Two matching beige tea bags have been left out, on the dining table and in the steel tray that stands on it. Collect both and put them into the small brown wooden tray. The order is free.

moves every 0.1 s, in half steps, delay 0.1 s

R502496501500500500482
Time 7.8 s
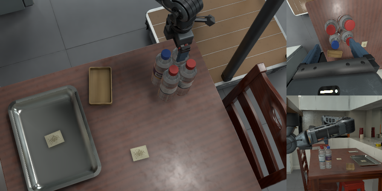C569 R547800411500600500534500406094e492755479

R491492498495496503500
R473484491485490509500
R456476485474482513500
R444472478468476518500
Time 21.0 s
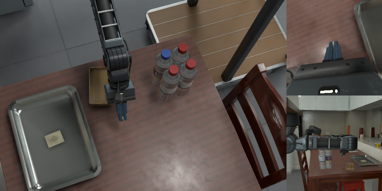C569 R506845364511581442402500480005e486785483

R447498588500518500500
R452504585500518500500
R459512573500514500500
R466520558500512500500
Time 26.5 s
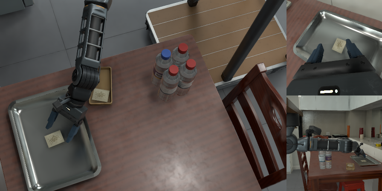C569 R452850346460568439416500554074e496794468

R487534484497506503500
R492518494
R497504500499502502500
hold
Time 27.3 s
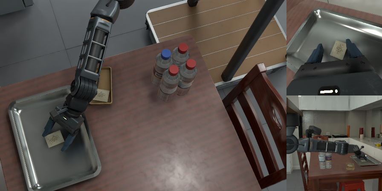C569 R448858342456567439419500558074e502799461

R491498508
R491498508
R491498508
R494500508
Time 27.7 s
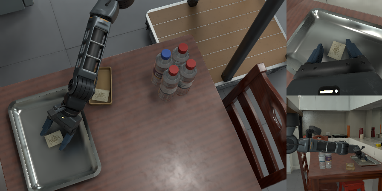C569 R446859343456567439419500558074e502800461

R498504506500498500500
R500506503
R502506501500500500500
R502506501
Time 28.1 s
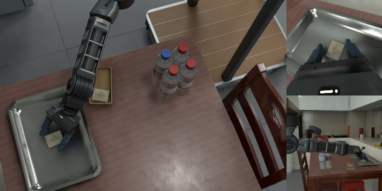C569 R445861344457567439418500558074e502800461

R502506501
R503508503
R500496503
hold
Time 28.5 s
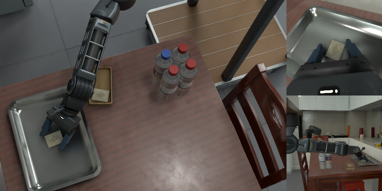C569 R446862344457566439418501558074e503801461

hold
hold
R503496503
hold
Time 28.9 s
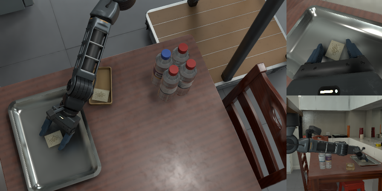C569 R445862344457567439418500558074e503801461

R502496501500500500460
R500496503500500500460
R503496503500500500460
hold
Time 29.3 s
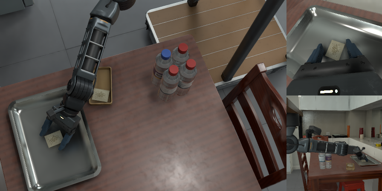C569 R445862344457567439418500558074e503801461

hold
R500496503500500500460
R500496503500500500460
R500496503500500500460
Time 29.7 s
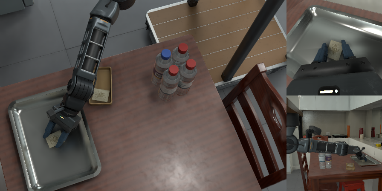C569 R446862344457567439418500558042e503801461

hold
hold
hold
hold
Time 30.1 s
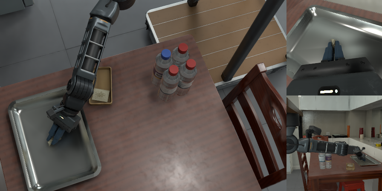C569 R445862344457567439418500558007e503801461

hold
hold
R502494501500500500497
hold
hold
R502496501500500500506
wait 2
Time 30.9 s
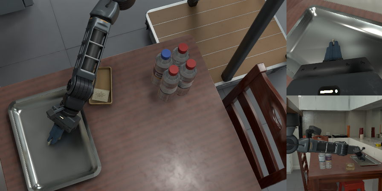C569 R445862344457567439418500558004e503801461

R504472508
R509448515500502500500
R514428524
R523426532504502498500
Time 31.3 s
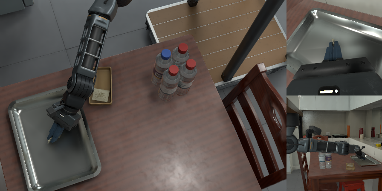C569 R446857345457567440419500558005e500798464

R536438554505504497500
R551458574505506497500
R555478588505506494500
R559490589505504494500
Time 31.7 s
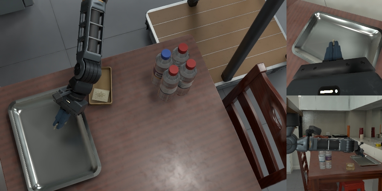C569 R453845356456569443420500561005e490790477

R559498589507504495500
R561498590507506495500e475488572
R561498590507506495500e480488563
R561500590507506495500e483488563
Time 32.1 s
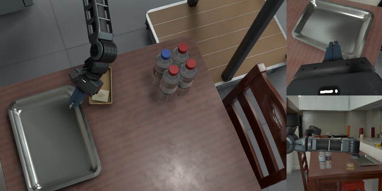C569 R465844375456573447423500563005e482788494

R559502589507506495500
R559504586507506495500
R552512575507506495500
R542522562505504494500
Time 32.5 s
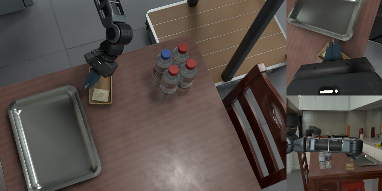C569 R477844393456576452425500567005e479786506

R530530542504504495500
R520532526
R511520512
hold
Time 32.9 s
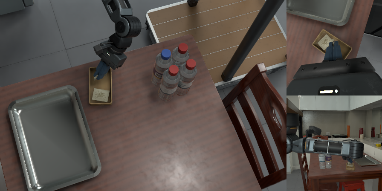C569 R484851403457578455427500569005e478790512

hold
hold
R497518503501500498500
R498538506
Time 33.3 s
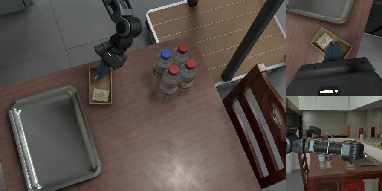C569 R484852403457578455427500569005e478791512

R498542506e504522498
R499532504500502500540
R500516503500500500540
R500504503500500500540
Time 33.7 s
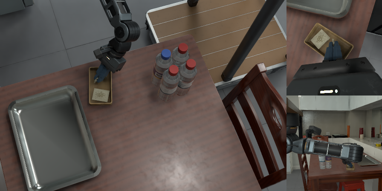C569 R484861404458579456428500569005e479795512

R500496503500500500540
R502496501500500500540
R502496501500500500538
hold
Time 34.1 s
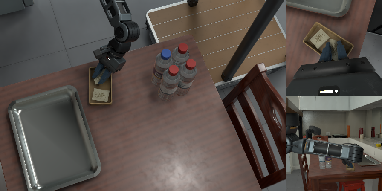C569 R483861404458579456428500569027e479796513

hold
hold
hold
hold
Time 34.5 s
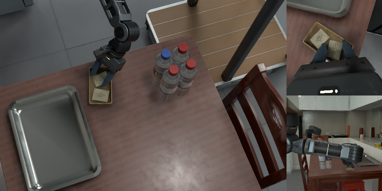C569 R483861404458579456428500569052e479796513

hold
R502476501
R502452501
R502434501
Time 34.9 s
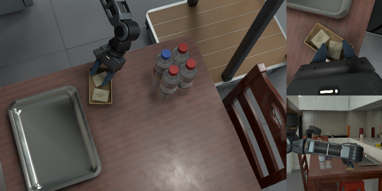C569 R483858404458579456428500569052e479795513

R500424500
R500412500e495442503
R502408501
R503416500
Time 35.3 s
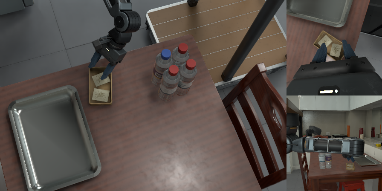C569 R483842404458579456428500569052e478786513

R502426501500500500518
R502440501
R502452501
R500472500
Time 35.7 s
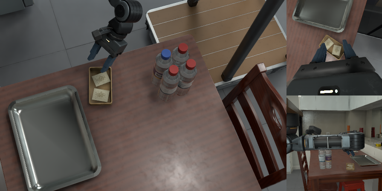C569 R484828405458579456428500569058e478776514

R500486500
hold
hold
hold
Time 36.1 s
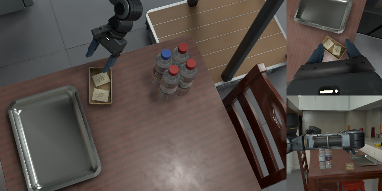C569 R483826404458579456428500569070e478774514

hold
hold
hold
hold
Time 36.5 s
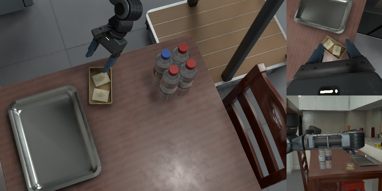C569 R483826404458579456428500569070e478774514

hold
hold
hold
hold
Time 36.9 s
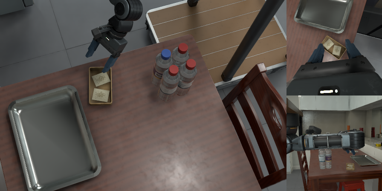C569 R483826404458579456428500569070e478774514

done
